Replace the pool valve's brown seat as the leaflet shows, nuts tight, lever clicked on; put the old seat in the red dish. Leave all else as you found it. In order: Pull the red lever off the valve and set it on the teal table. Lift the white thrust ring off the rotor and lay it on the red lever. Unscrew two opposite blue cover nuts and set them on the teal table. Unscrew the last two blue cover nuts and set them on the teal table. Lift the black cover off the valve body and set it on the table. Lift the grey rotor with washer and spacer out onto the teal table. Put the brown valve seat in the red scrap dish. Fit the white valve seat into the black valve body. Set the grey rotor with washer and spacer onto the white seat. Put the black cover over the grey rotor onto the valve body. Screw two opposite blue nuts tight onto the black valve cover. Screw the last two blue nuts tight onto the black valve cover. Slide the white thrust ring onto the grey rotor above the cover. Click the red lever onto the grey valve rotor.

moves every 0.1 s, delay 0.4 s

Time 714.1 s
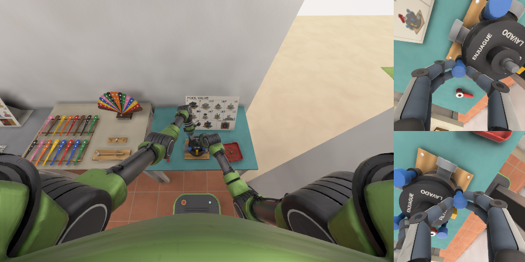C560 R513726343502600495551495414017t500482644i512515646m488516646e552657250 L487726368498600504538504408017t500518644i512484646m488484645e461631306 E500560

R499495501501497500500t500501500i500499500m500499500 L501495499500498500500t500499500i500501500m500501500
R499495501501487500500t500499500i500501500m500501500 L501495500500487500500t500501500i500499500m500499500
R499495500500471500500t500497500i500502500m500502500 L501496500500467500500t500502500i500498500m500498500
R499497499500454500500i500501499m500502499 L501497500501448500500t500502499i500498499m500498499
R499498499500443500500m500501499 L500499499500435500500
R498499499500438501500t500500499 L500499499500430500500
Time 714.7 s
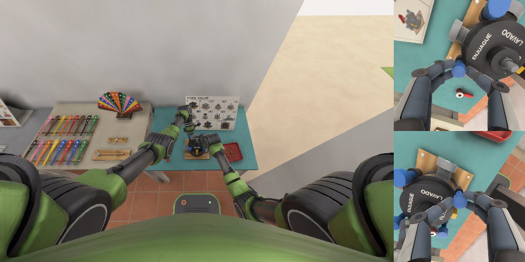C560 R513725342502600496551495414018t500481645i512516646m488517646e552657250 L487725368499600504539504408018t500519645i512484647m488483646e461632306 E500560

R498499499500437501500i500501500 L500499499500429499500
R495499499500445501500t500499500i500503500m500502500 L497499499500438499500i500498500m500499500
R489499499500462501500t500499501 L490499498500458499500
R487499496i500503500 L486499495t500500501i500498501
R490499489t500499501 L486499489i500498500
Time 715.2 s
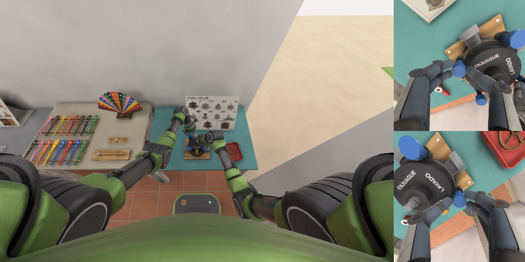C560 R513724343505600497588494453024t500478645i512518646m488520646e551656254 L487725369496600502585505447024t500521644i512481646m488480646e456640297 E500560

R498499486i500499500m500498500 L492500485i500499500
R508500486i500496500 L502501485t500493499
R515500489i500493499 L510501488t500491498
R520500494i500492499 L518500495t500491498
R519499502i500495499 L520499502
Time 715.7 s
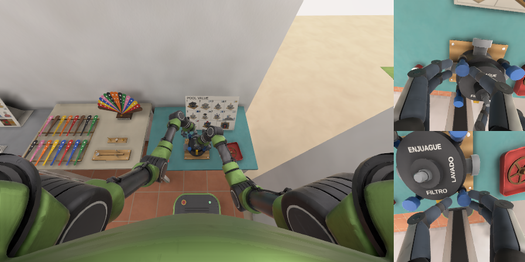C560 R510724342505600500600495501031t500478645i512526647m488525647e549655260 L484724368496600500600504500031t500527646i512479646m488480646e452647286 E500560

R513500510i500499500 L517500511t500501500m500499500
R507500517i500502500 L511500517500500500500t500504501i500501500m500499501
R504500523 L505500522i500506499
R501500524t500505499 L498500521i500509499
R495501519t500508498 L491499518i500510498
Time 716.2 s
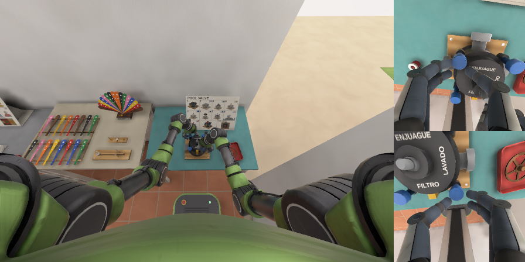C560 R515724339505600499600495501027t500477645i512520646m488522646e552656257 L488725365496600500600504501023t500519644i512477646m488480646e454648283 E500560

R488501511t500509498 L485499512m500506499
R481500502t500507498 L480499503i500501500m500508498
R480498494t500502500 L480498494i500498500m500506498
R483498485t500498501 L487498485t500501500m500501499
R490499480 L493498480i500498500m500499500
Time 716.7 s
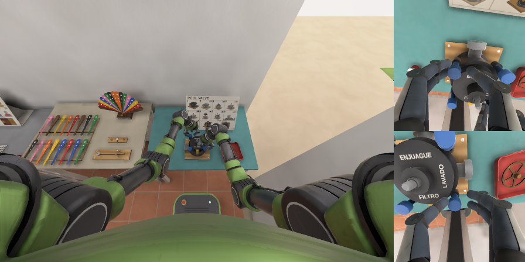C560 R516724346505600499600495501032t500473646i512522646m488522646e551655264 L490725372496600499600504501030t500522645i512478646m488472648e456644291 E500560

R495500476 L496500476m500498501
R502500478m500491498 L500501475
R510499482m500490498 L506501480t500492499
R516500487m500493498 L512501487t500490498
R520500494i500494499m500499500 L519500495t500492499
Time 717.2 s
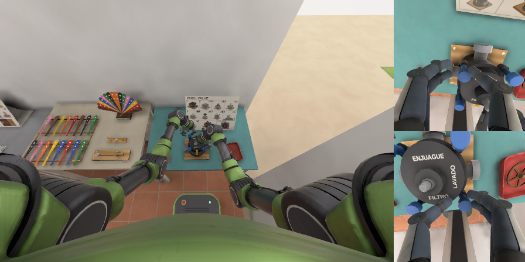C560 R510724344505600499600495501032t500477645i512522646m488530648e549655262 L483724371496600501600504501031t500527646i512478646m488479646e452646287 E500560

R519500503m500502501 L520500503t500497500
R512500511i500499500 L517500512t500502501
R506500518 L510499518i500501500
R504500523 L505499522
R502500523t500505499 L498499521t500501500i500509499
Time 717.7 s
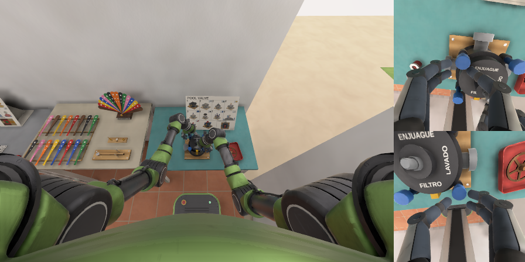C560 R514724339505600499600495501028t500477646i512523646m488520646e551656257 L487725365496600500600504501026t500521645i512478646m488478647e453649283 E500560

R495501517t500508498 L491499517i500509499
R488501510t500509498 L485499511
R481500502t500507498 L480499503i500501500m500507499
R479498495t500502500 L480498495i500498500m500505499
R483498486t500499501 L487498486m500501500
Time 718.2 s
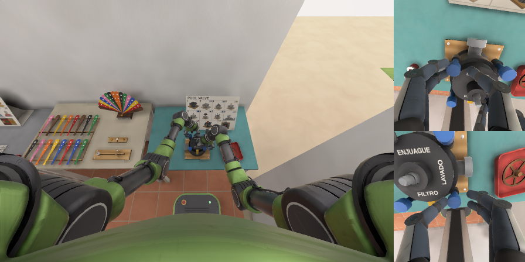C560 R517724345504600499600496501035t500470647i512522646m488522647e551655263 L490725370495600499600505501032t500523646i512475647m488473648e456645290 E500560

R489499480t500497501 L493498481
R496500476 L497500476m500499500
R502499477m500491498 L500501475m500499500
R510499481m500490497 L506501479t500492498
R516500486m500493498 L512501487t500491498
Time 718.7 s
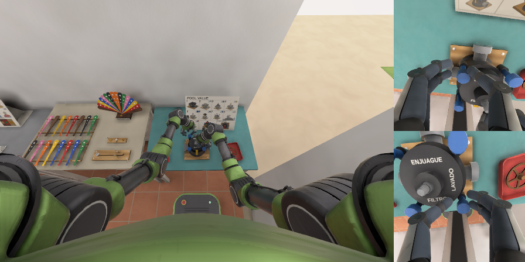C560 R510724346505600499600495501029t500478645i512522646m488527648e549654263 L483725372496600500600504501029t500525646i512478647m488479647e452645289 E500560

R520500494i500494499m500499500 L519500495t500492498
R519500504m500501501 L520500503t500498499
R512500512i500499500m500502501 L517500511t500501500
R506500518 L510499518t500503501
R504500523i500501500 L505499522i500505499
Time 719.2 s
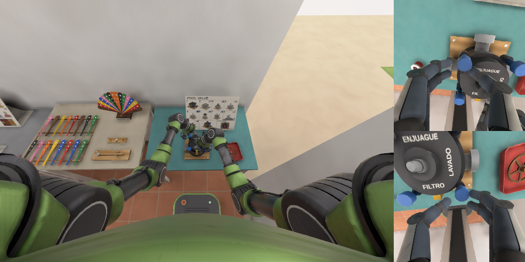C560 R512724339505600499600495501030t500476646i512525647m488521646e551656257 L485725365496600500600504501029t500524646i512477647m488478647e452649282 E500560

R501500523t500506499 L498499521i500509499
R495501517t500509499 L491499517i500509498
R487500509t500510498 L485499511i500505499m500506499
R481500502 L480498503i500501500m500507498
R480498495t500501500 L480498495i500498501m500505499
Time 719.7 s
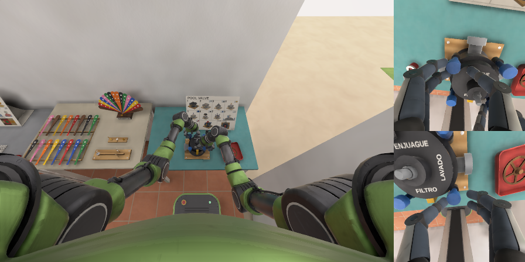C560 R516724343504600499600496501035t500470646i512522647m488522647e551655261 L490725369495600499600505501033t500523645i512471648m488476647e455646288 E500560

R483499486t500498501 L487498486m500501500
R490499480t500497501 L493499481i500499500
R495500475t500498500 L497500476
R502499477m500491498 L500501475t500495499m500499500
R510499481m500490498 L506501479t500492498
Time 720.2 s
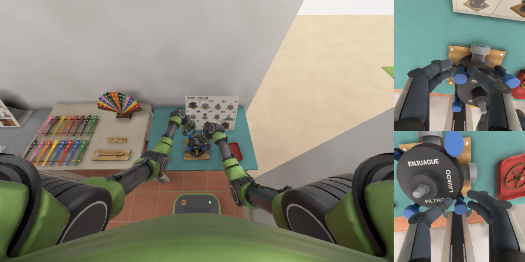C560 R511725346505600499600495501026t500479645i512523647m488523647e548654264 L484725372496600500600504501028t500524646i512479647m488478646e453644290 E500560

R516500487i500495499m500492498 L512501487t500491498
R520500494i500494499m500499500 L519500495t500492498
R519500504 L520500503t500498500
R513500512i500499500m500503500 L517500512t500501500
R507500518m500502500 L510499518t500503501
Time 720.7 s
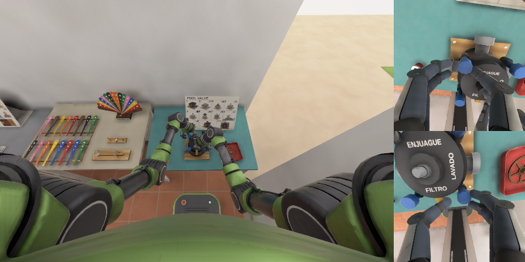C560 R510725340505600500600495501031t500477645i512527647m488523647e550656258 L483725365496600500600504501033t500527646i512478647m488478647e451648282 E500560

R504500523 L505499522
R501500523t500506499 L498499521i500509498
R495501517t500509499 L491499517i500509498
R490501506t500510498 L489499508i500505499m500506499
R489500492 L492499493i500500501m500507499
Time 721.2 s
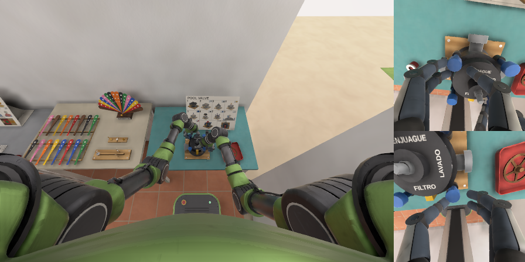C560 R516725341504600499600496501034t500472646i512522647m488522646e552656259 L490725368495600500600505501031t500522645i512471648m488478647e455647287 E500560

R491498484t500502499 L497498484i500498501m500506499
Rt500498500 Lm500503500
Rt500497501 Li500499500
L500499496
Lm500499500
